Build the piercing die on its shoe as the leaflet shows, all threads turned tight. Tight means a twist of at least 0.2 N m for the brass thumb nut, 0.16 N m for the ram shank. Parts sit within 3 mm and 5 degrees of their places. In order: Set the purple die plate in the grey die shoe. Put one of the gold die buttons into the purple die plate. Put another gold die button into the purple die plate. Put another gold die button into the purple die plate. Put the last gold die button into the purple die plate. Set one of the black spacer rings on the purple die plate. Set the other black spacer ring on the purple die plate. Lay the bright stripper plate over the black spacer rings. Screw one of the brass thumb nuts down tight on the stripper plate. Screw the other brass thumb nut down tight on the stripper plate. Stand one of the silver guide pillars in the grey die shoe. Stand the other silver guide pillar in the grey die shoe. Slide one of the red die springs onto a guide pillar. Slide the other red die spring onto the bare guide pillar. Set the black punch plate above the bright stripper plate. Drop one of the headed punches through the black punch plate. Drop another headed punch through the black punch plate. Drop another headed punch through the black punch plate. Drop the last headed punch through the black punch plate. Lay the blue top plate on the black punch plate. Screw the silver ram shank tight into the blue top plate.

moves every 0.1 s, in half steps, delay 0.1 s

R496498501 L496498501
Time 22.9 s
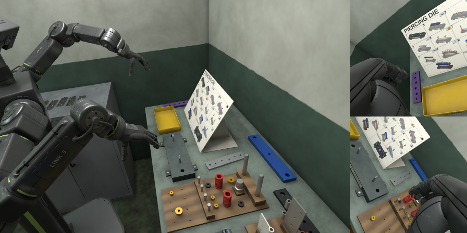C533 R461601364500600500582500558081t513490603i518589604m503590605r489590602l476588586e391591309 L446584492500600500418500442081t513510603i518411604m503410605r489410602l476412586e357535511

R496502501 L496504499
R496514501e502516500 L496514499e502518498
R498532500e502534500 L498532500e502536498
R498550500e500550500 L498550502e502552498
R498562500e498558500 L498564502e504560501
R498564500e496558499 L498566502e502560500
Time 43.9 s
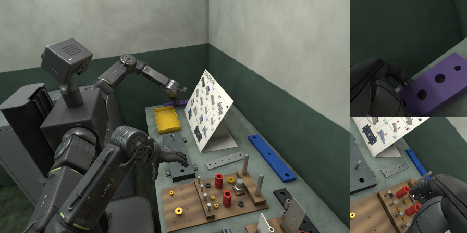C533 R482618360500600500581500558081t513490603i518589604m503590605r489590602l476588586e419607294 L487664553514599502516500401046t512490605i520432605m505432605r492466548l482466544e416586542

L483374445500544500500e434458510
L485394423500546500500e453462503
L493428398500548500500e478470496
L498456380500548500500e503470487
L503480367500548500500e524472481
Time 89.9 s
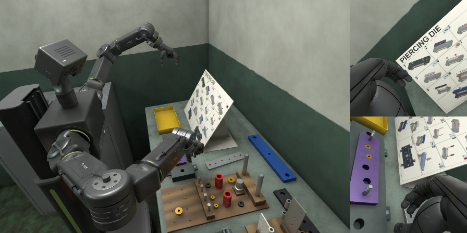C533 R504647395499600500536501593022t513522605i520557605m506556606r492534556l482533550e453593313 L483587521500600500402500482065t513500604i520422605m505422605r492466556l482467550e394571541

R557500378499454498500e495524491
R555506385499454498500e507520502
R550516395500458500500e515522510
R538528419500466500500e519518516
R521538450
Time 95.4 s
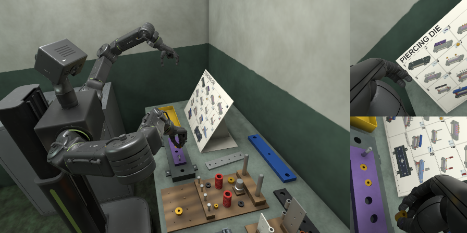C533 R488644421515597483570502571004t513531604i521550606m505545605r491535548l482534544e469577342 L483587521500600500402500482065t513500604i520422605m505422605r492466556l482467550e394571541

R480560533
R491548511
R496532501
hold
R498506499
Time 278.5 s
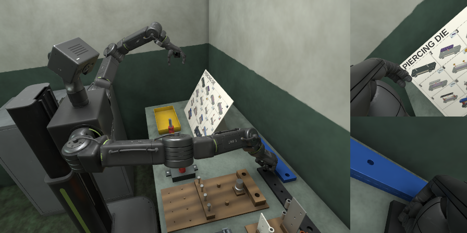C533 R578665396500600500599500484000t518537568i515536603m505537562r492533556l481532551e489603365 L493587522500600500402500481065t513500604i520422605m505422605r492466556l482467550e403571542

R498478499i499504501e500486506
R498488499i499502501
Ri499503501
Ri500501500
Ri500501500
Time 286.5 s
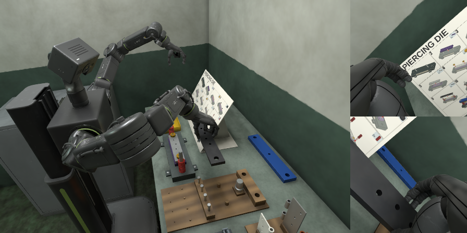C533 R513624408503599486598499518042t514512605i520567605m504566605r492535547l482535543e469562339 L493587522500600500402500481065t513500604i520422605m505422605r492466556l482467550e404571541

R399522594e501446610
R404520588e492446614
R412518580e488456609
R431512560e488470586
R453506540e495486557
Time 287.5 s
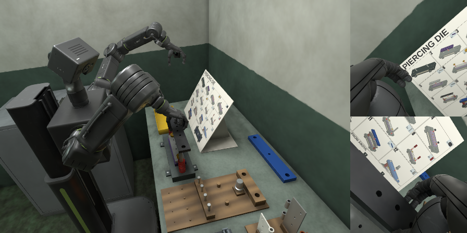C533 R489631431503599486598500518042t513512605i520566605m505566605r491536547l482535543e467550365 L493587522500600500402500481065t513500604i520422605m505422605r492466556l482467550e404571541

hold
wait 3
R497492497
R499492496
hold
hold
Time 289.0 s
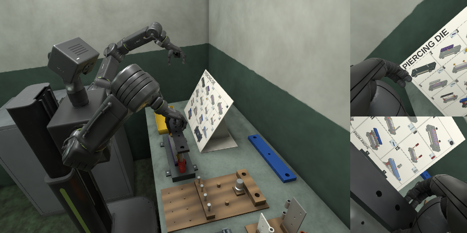C533 R486632430502599486598501518042t513512605i520566605m505566605r491536547l482535543e467550365 L493587523500600500402500481065t513500604i520422605m505422605r492466556l482467550e404571542

R489500497
R495500497
hold
R498500499
R498502499
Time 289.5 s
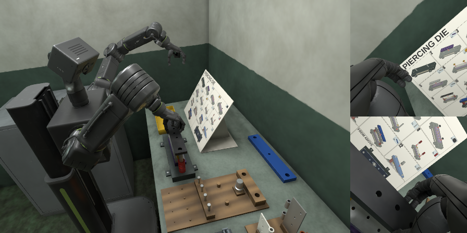C533 R485633430501599486598501518042t513512605i520566605m505566605r491536547l482535543e467551366 L493587523500600500402500481065t513500604i520422605m505422605r492466556l482467550e404571542

hold
hold
hold
hold
R497506497
R498518499e506508513
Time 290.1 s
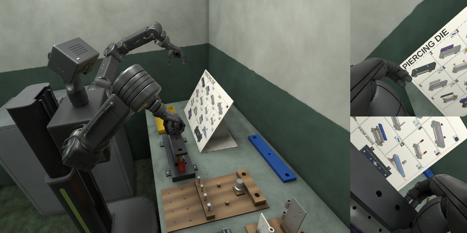C533 R485634430501599486598501518042t513512605i520566605m505566605r491536547l482535543e468551367 L493587522500600500402500481065t513500604i520422605m505422605r492466556l482467550e404571542

R498530499e512514520
R498534499e512516522
R498534499e515520519
R497532497t503534489m500482494e513520519
R497526497e511518518
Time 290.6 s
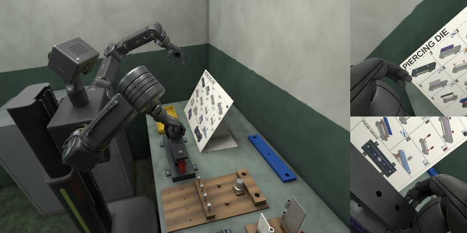C533 R485642430501599486598501518042t513512605i520566605m505566605r491536547l482535543e471555371 L493587523500600500402500481065t513500604i520422605m505422605r492466556l482467550e404571541

R497524497500500500500t502527493i498486497m500486496e510512514
Rt500509499i499495500m499495499
R498502499t499500500i500501500m499500500
Rt499499500m500501500
Rt500499500i500502500m500502500
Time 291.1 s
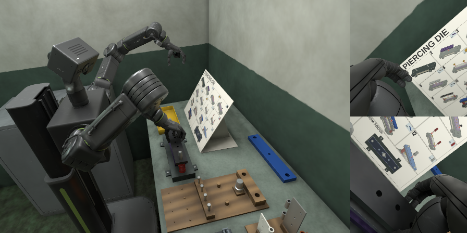C533 R485646430502599486598501518044t513510605i520567605m505567606r491536547l482535543e472556373 L493587523500600500402500481065t513500604i520422605m505422605r492466556l482467550e404571541

Rt500499500i500502500m500502500
Rt500495499i500506500m500506500r500499501l500500501
Rt500490499i500509500m500509500
Rt500493500i500506500m500506500r500498505l500499503
R497490497t500497501i500502500r500499503l501498505
R497482497t500501501r500499506
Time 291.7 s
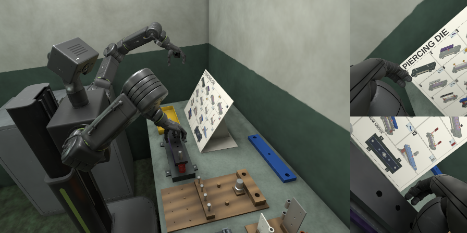C533 R485646430501599486598501518063t513501604i520576605m505576606r491534550l481535545e472556372 L493587522500600500402500481065t513500604i520422605m505422605r492466556l482467550e404571541

R498482499t500502500l500500502
R499488498r500500504l500500501
Rl500500501
Rl501499502
Rl501500501
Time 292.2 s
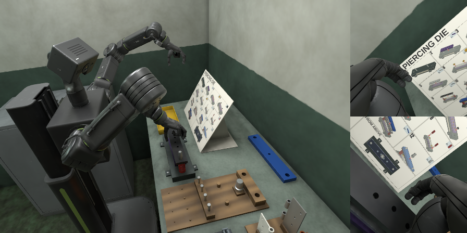C533 R485644430501599486598501518061t513503604i520576605m505576606r491534555l482533549e471555371 L493587523500600500402500481065t513500604i520422605m505422605r492466556l482467550e404571541

Rl501500501
R499488496m500499500
R500470492
R508452475502500499500t500506500i500495500m500495500
R521444447504500501500t500511500i500489500m500490500
R534448418508500500500t500512500i500489500m500488500e473492377
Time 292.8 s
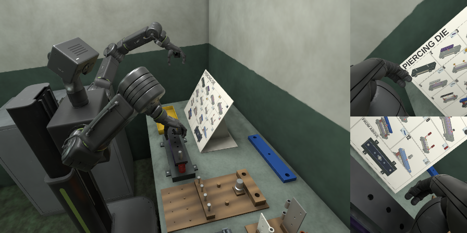C533 R486639428501599486598501518055t513505604i520573606m505573606r491534556l482533550e469553364 L493587523500600500402500481065t513500604i520422605m505422605r492466556l482467550e404571541

R544458395509500502500t500511500i500489500m500488500e467506356
R550468385511500501500t500510500i500495500m500494500e461522349
R551472383509500502500t500503500i500494500m500494500e463550342
R550474381508500500500t500503500i500495500e461572343
R550476381508500500500t500502499i500497499m500497499e459594348
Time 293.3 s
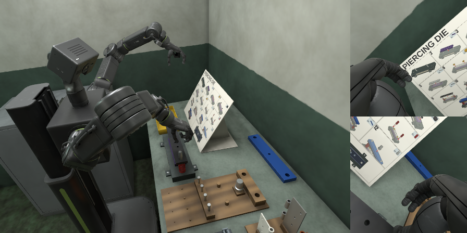C533 R495631407500600493598501519028t513519605i520560606m505559606r491534556l482533550e462559333 L493587522500600500402500481065t513500604i520422605m505422605r492466556l482467550e404571541

R549490383510500499500t501514496i499493498m500493497r500500498l500500498e457606363
R547514390510500499500t500501500i500498500m500498500r501500500l500499500e458616385
R539542408508500500500t501509498i499494499m500495499r500500499l500500499e468610413
R528568434t499495502i500503501m500503501r500500501l500500501e485600446
R514576461e499576473
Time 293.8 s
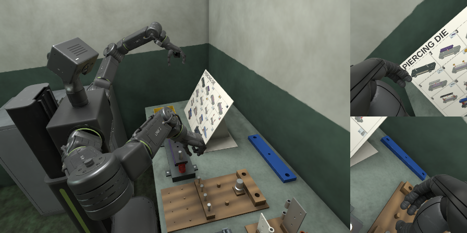C533 R505633385500600500598500519014t513527603i520553604m505554604r492534555l482533549e454581309 L493587522500600500402500481065t513500604i520422605m505422605r492466556l482467550e404571541

R505568482e508554490
R500548494
hold
Rt500499500
hold
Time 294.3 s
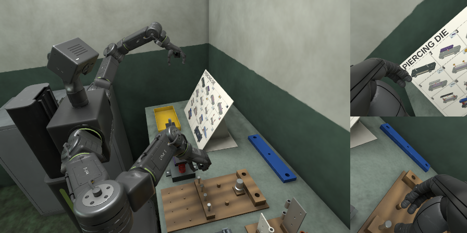C533 R507644382500600500598500519022t512522605i520557605m505557605r492534556l482533550e455588307 L493587522500600500402500481065t513500604i520422605m505422605r492466556l482467550e404571541

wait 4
R498500501
hold
hold
hold
R500520500500502500500
R500542500
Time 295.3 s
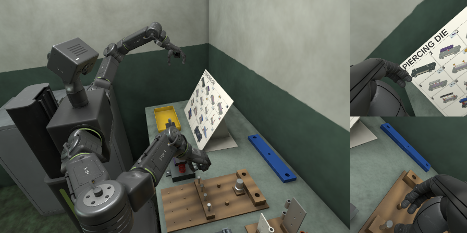C533 R507645382500600500598500519023t512522604i520557605m505557605r492534556l482533550e455589308 L493587522500600500402500481065t513500604i520422605m505422605r492466556l482467550e404571541

R499558498e516532506
R499558498
R497542497
R498524499t500503500i500497500m500498500
Rt500505500i500495500m500496500
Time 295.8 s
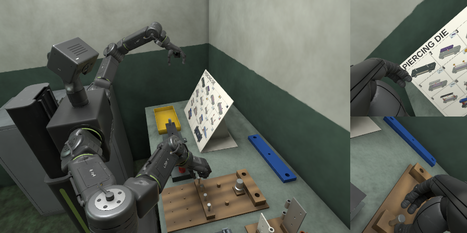C533 R507655382500600500598500518023t512522605i520557605m505557605r492534556l482533550e457593308 L493587522500600500402500481065t513500604i520422605m505422605r492466556l482467550e404571542

R498502501t500505500i500495500m500496500
Rt500505500i500495500m500496500
Rt500505500i500495500m500496500
Rt500504500i500495500m500496500
Rt500505500i500494500m500496500
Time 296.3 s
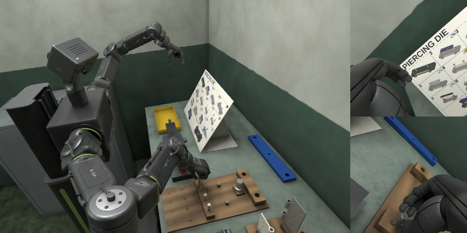C533 R507655382500600500598500518008t512529605i520549606m505550605r492534556l482533550e457594308 L493587522500600500402500481065t513500604i520422605m505422605r492466556l482467550e404571541

Rt500500499i500497500m500495500
Rt501504499i500498499m500499500
Rt501509497i499497498m500498498r500500498l500500499
Rt502515495i499496497m500497497l501500498
Ri499495498m500495497r500500497
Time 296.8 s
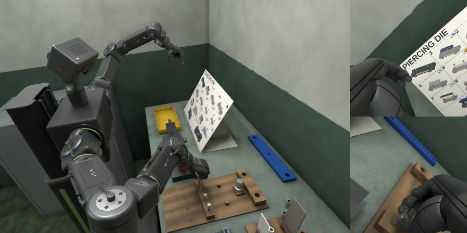C533 R507655382500600500598500518005t513531604i520547605m505550605r492534554l482533549e457594308 L493587522500600500402500481065t513500604i520422605m505422605r492466556l482467550e404571541

Rt501511496i499494498l501500498
Rr500500498l500500498
R498496499r500500498l500500498
R498484499r500500498l500500498
R498464499
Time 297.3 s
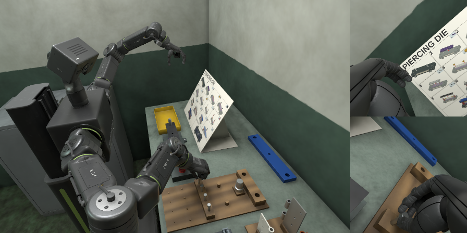C533 R507655382500600500598500518004t513531604i520547605m505550605r492534551l482533546e457593308 L493587522500600500402500481065t513500604i520422605m505422605r492466556l482467550e404571541

R499440502m500494497r500500498l500501498
R497416505
R493406521
R485406543m499494498r500501498l500501498e519446530
R476422573e539432554
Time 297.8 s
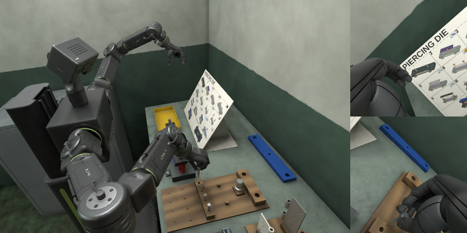C533 R506639385500600500598500518004t513531604i520547605m506550605r492534549l482534544e457588309 L493587522500600500402500481065t513500604i520422605m505422605r492466556l482467550e404571541

R469442600e556424578
R465460615e561412602
R461474624r500501499e555402620
R462478626e544402631
R460480627e537414635
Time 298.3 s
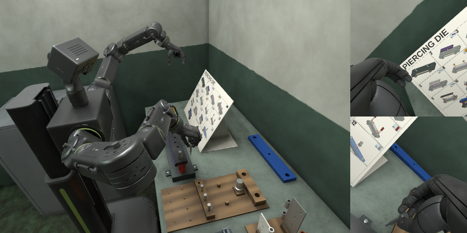C533 R500630408500600500598500518004t513531604i520547605m505549605r492535547l482535543e468569329 L493587522500600500402500481065t513500604i520422605m505422605r492466556l482467550e404571541

R459480625e522420641
R459480625e513432639
R461480623e506446635
R462480620e491450633
R468490602e487462613
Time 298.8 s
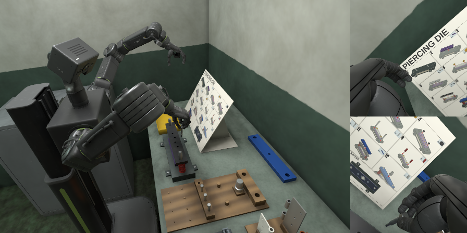C533 R492627434500600500598500518004t513531604i520547605m505549605r492535547l482535543e470555358 L493587523500600500402500481065t513500604i520422605m505422605r492466556l482467550e404571541

R476506571
R486516539
R493516514
hold
R498504499
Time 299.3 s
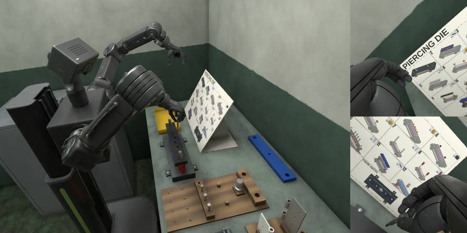C533 R489628444500600500598500518004t513531604i520547605m505549605r492535547l482535543e470553370 L493587522500600500402500481065t513500604i520422605m505422605r492466556l482467550e404571541

R498500499
hold
hold
hold
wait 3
R499500496
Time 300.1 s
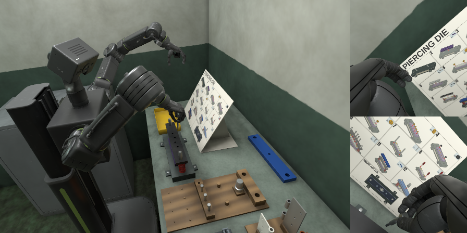C533 R489629444500600500598500518004t513531604i520547605m505549605r492535547l482535543e470553370 L493587523500600500402500481065t513500604i520422605m505422605r492466556l482467550e404571541

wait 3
R482500495499500496500
R465504493498500492500
R452506490497498488500t500510497m500493497r499501500
R452508490497500488500
R465508493
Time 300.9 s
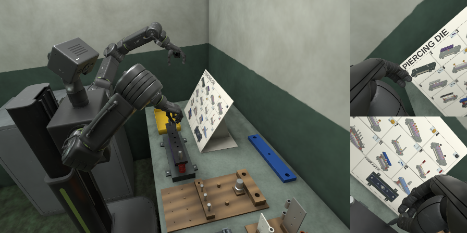C533 R485629443503600499598497518004t513531604i520547605m505549605r492536547l482535543e468552371 L493587522500600500402500481065t513500604i520422605m505422605r492466556l482467550e404571541

R482508495499500496500
R493506498
R499506498
R499508498
R497512497
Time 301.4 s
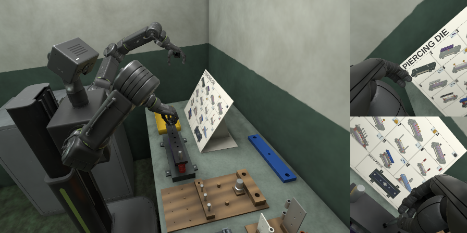C533 R481631442507600498598493519004t512531604i520546605m505549605r491536547l482535543e467551374 L493587522500600500402500481065t513500604i520422605m505422605r492466556l482467550e404571541

R497522497e506506513
R497534497e509510518
R499544498e513516524
R498548499e515520525
R499542498
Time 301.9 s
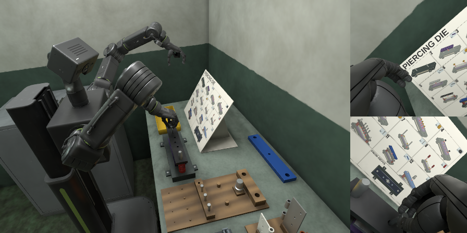C533 R481637442507600498598493519004t512531604i520546605m505549605r491536547l482535543e469553377 L493587522500600500402500481065t513500604i520422605m505422605r492466556l482467550e404571541

R498534499
hold
R498510499
hold
hold
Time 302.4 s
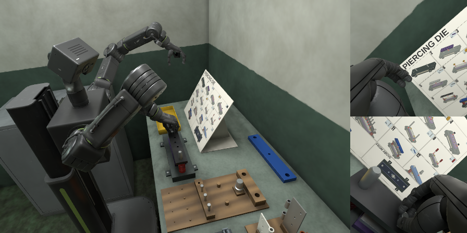C533 R481643442507600498598494519004t512531604i520546605m505549605r491536547l482535543e471556380 L493587522500600500402500481065t513500604i520422605m505422605r492466556l482467550e404571541

hold
R497500497t501508497i499497499m500495497
Rt500503499i500499499m500498499
Rt500499500i500501500m500501500
R499496496t500498500i500501500m500501500
R500478492t500498500i500502500m500502500
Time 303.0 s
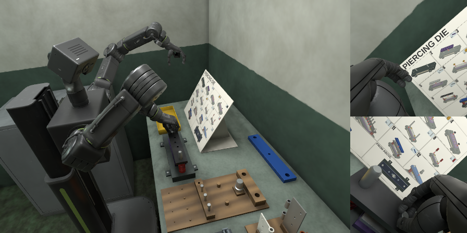C533 R481643442507600498598493519007t512530604i521548605m505551605r491536547l482535543e471556380 L493587523500600500402500481065t513500604i520422605m505422605r492466556l482467550e404571541

R505458482t500497500i500502500m500502500
R519450447502500501500t500494500i500506500m500505500r500499501l500500501
R534458410t500493500i500508500m500505500r500500503e486484381
R546468380501500504500i499506500r500499504l500499503e483496353
R549474367l501497504e475506341
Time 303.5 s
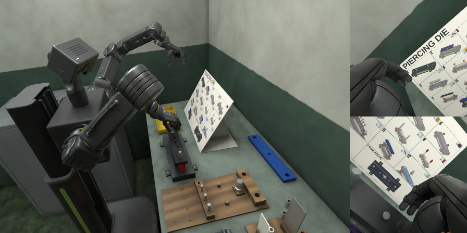C533 R485636433506600499598494519020t512523604i521555605m505556605r491536549l481535544e469553362 L493587523500600500402500481065t513500604i520422605m505422605r492466556l482467550e404571541

R550476364499500504500r501498504l501498505e466522337
R550476364499500504500i500501500r500499504e463546332
R550476364r500499503e458572329
R550476364501500504500l500500501e453598335
R552478362r500500501l500500501e443606350
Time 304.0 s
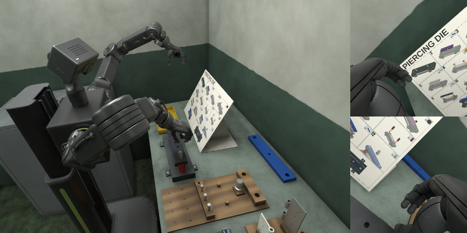C533 R495631406503600500598497519023t512521604i520557605m505557605r491534554l482532549e461563327 L493587523500600500402500481065t513500604i520422605m505422605r492466556l482467550e404571541

R552482362499502504500
R551496366e438608394
R547518375499502504500e444608416
R539550400e461606440
R528576428e475590461
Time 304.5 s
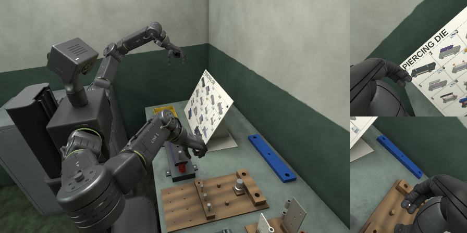C533 R506630379500600501598500519023t512521604i520557605m505557605r492534555l482532550e448585305 L493587522500600500402500481065t513500604i520422605m505422605r492466556l482467550e404571541

R514582459e491566482
R505570480e497542490
R500544494e504522499
R498520499
hold
